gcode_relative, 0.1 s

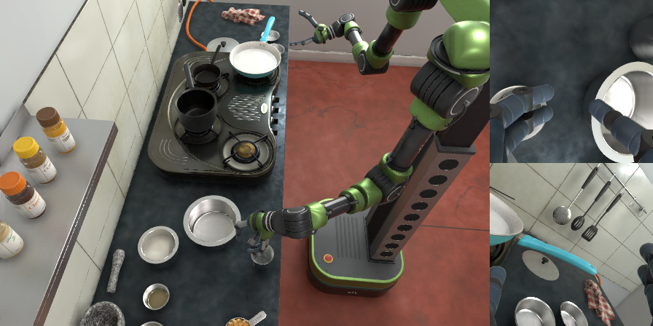R 402 -666 133, 97 -24 5, -21 -70 68, 126, tips 0 -75 145, 12 74 147, -12 74 147. L 549 434 80, 40 10 -91, 82 -48 31, 35, tips 0 26 145, 12 -26 146, -12 -26 146. Camera 499 973 1226, 6 -60 -80, -100 -9 0

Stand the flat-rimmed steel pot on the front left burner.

T2 G91 G1 X-1.5 Y-16.6 Z1.9 A-3.5 B-0.8 C2.3 S39.3
